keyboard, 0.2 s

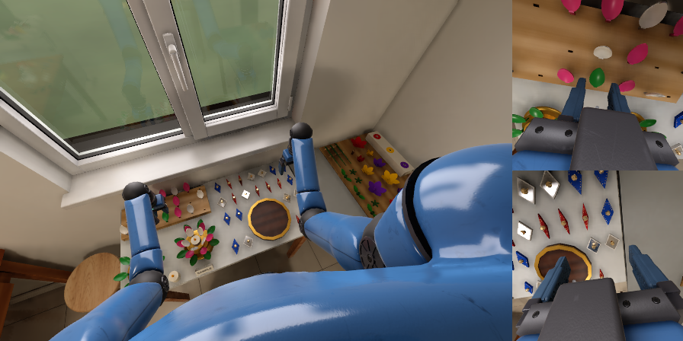R 160 741 506, 0 100 0, 94 0 33, 94. L -417 829 335, -4 99 9, 94 0 34, 37. Base. Camera 1705, 0 83 55, 100 0 0

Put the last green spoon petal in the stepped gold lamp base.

-
